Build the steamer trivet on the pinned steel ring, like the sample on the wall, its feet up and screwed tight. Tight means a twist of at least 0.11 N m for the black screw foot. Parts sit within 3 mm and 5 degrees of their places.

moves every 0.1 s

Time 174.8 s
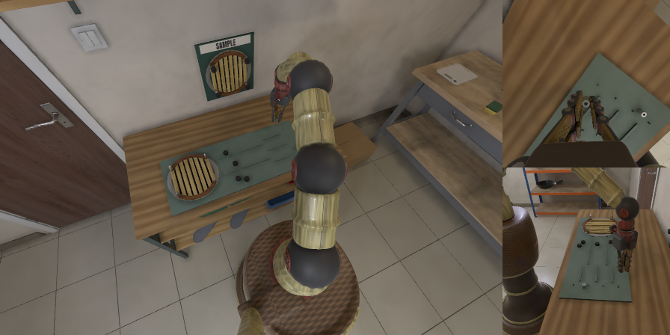C560 R536714447500600501588500452013e537588358

R460496458
R461498457
R462499457
R462498457
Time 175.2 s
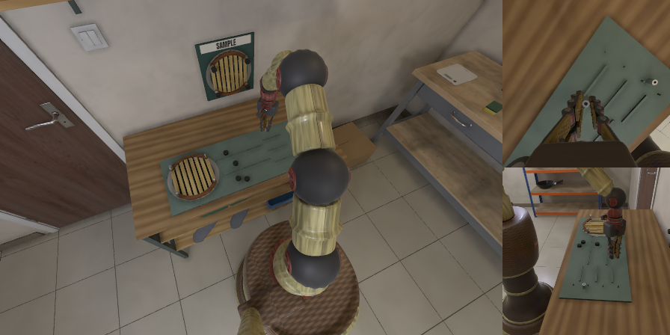C560 R520714430500600501588500452013e530577348

R461498457
R460498457
R461498457
R461498457
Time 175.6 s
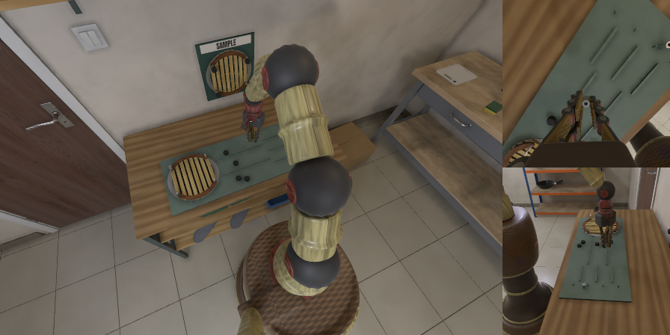C560 R504713412501600501588500452013e521569339

R462498457
R462499457499500501500
R462499458
R462499457
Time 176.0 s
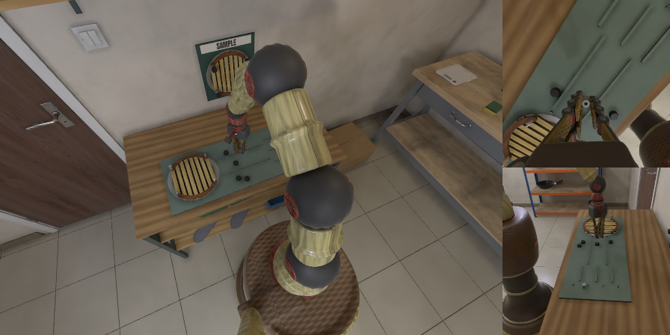C560 R487713394501600501588500452013e513565330

R462498458
R462498457
R462498458
R464499460
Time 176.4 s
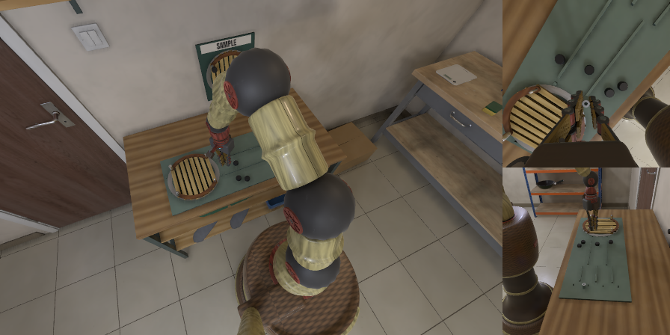C560 R471713377501600501588500452013e505561321

R467498464
R475498472
R484498481
R493499490
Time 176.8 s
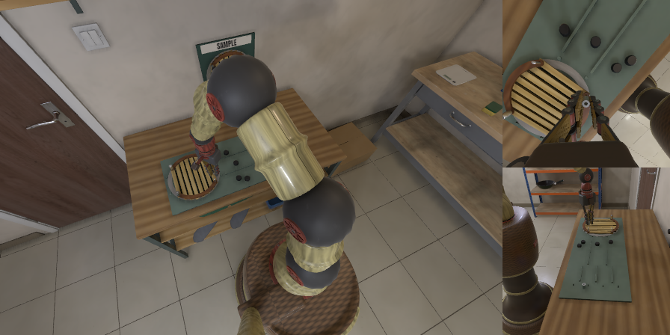C560 R460713365501600501588500452013e500560315

hold
hold
hold
hold
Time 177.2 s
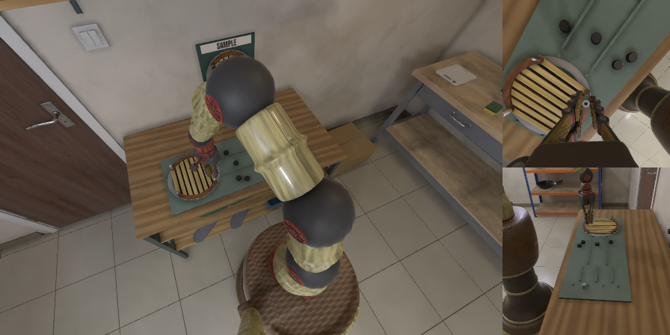C560 R459713364500600500588500452013e499560315

hold
R502498500
hold
R502498500
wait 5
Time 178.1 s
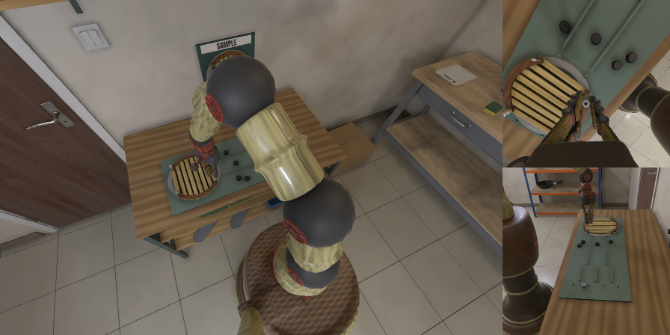C560 R460713364500600500588500452013e499560315

R501506497
R500513495
R500513496
R500508499
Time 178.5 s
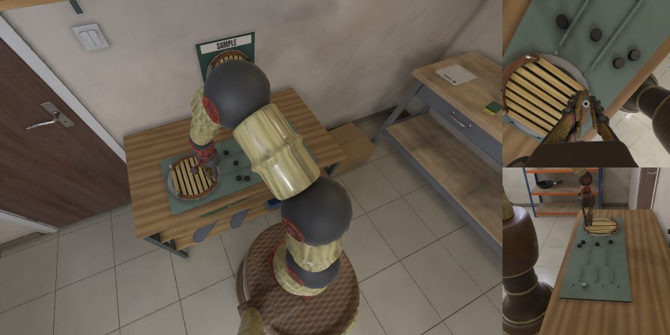C560 R459718363501600500588499452013e497562316

R501506499
R502505499
hold
R501500500
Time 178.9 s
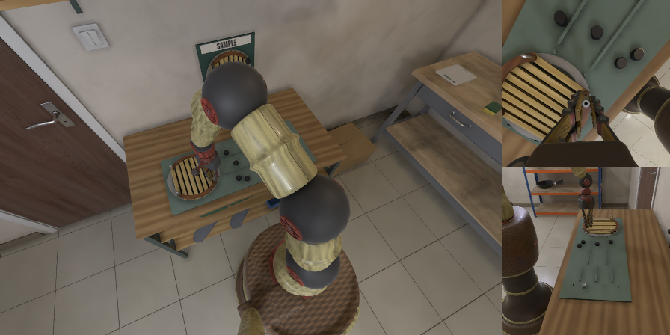C560 R459720363500600500588500452013e497564317

hold
hold
R501507499
R501515499
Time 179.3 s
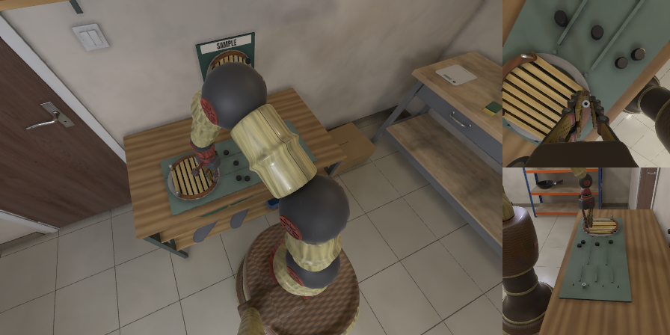C560 R459722363500600500588500452013e496565318

R501516499
R501510500
R502504500
R502500499
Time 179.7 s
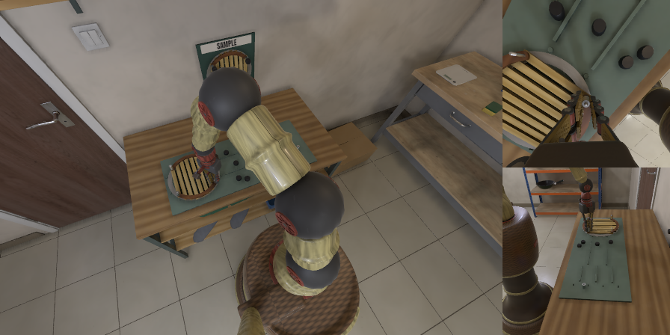C560 R459727363500600500588500452013e494568320

hold
hold
R501499499500500500515
hold
hold
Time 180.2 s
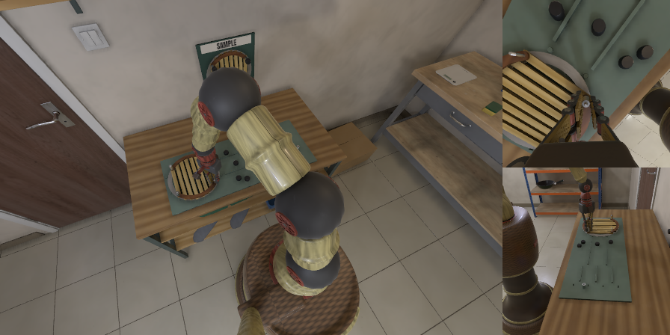C560 R459727363500600500588500452014e494568320

hold
hold
hold
hold
hold
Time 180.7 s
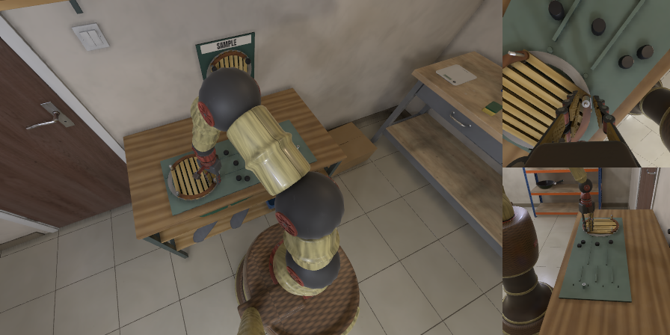C560 R459727363500600500588500452029e494568320

R501489500
R503479501
R511470505500497501500
R521470509500493500500
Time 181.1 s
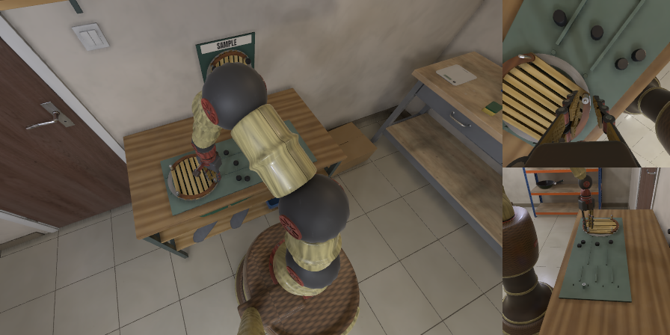C560 R461720364500600500589500454029e498564318

R534480515500488500500
R544493521500485500500
R549499524500484499500
R550499524500483499500
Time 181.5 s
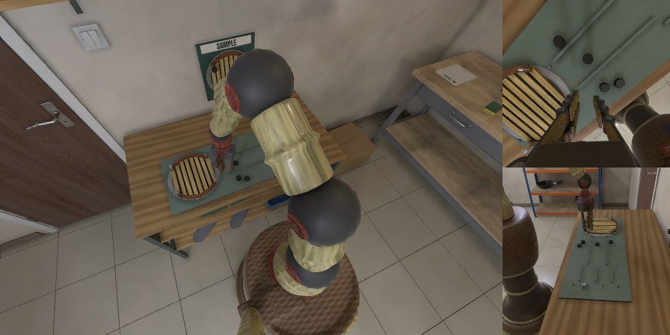C560 R477716372499600500596501472029e508560320

R550499523500483499500
R550499522501483499500
R549499522501483499500
R549498523501483499500
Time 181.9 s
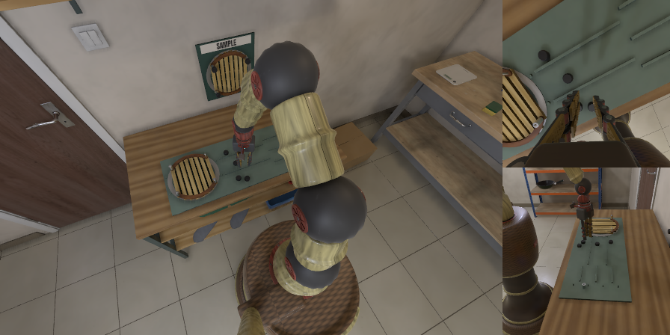C560 R497716381499600500600501497029e518560325

R550499523500483499500
R550499523500483498500
R549499524501483498500
R549498524501483499500
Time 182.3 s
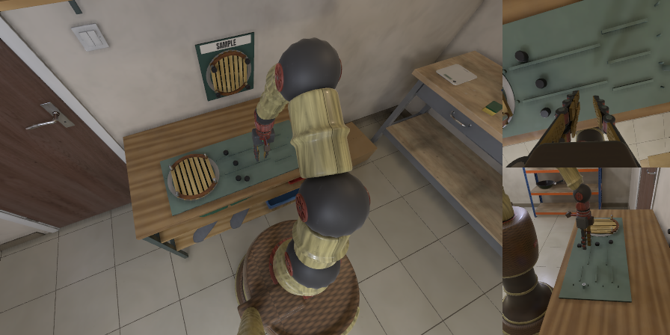C560 R518716391499600499598501522029e529562330

R549499523501483499500
R549499523501483499500
R549499523501484499500
R549498523500484499500
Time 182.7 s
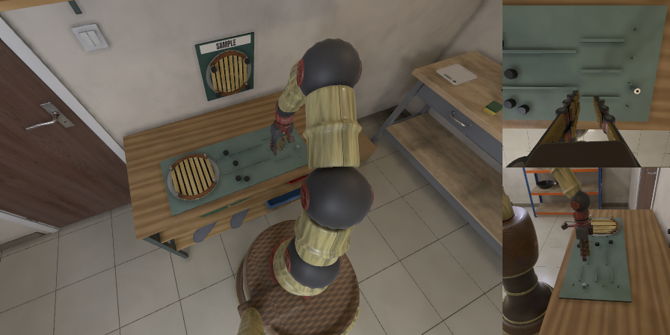C560 R538716401499600500589501545029e539565335

R548498523501483498500
R547498523501483498500
R545499521501484499500
R540500519501486499500
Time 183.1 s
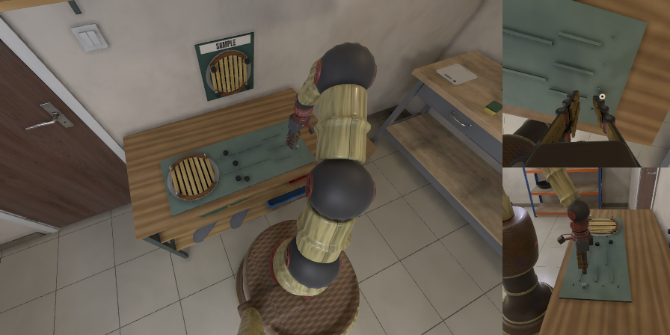C560 R558716411499600500575501566029e549570340

R527504512501491499500
R513508505500495499500
R503506501
hold
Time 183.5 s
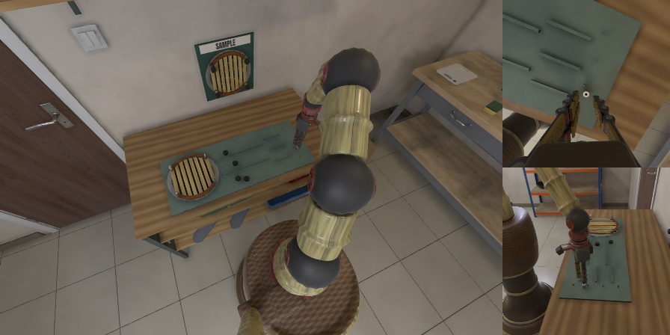C560 R566719414499600499569501573029e553574343

R499498499501500499500
hold
hold
hold
hold
